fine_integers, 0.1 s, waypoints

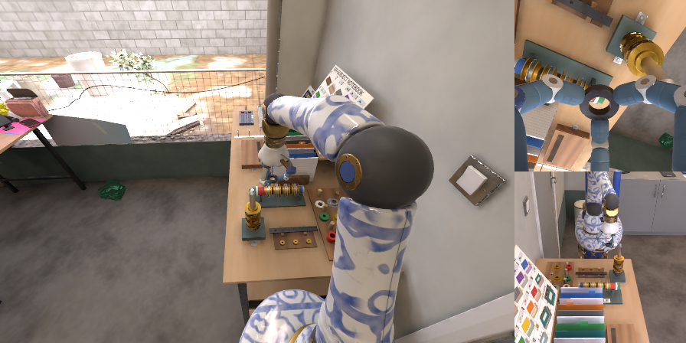R 505 72 251, 1 0 -100, 9 100 0, 30, tips 0 -24 132, 20 11 132, -19 11 132. Base. Camera 23 147 735, 74 -4 -68, -5 -100 0
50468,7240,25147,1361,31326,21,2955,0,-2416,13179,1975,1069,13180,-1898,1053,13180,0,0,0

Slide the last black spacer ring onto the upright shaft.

47768,12858,24708,1352,31385,93,1483,0,-1674,12825,836,316,12478,-740,451,12501,0,0,0
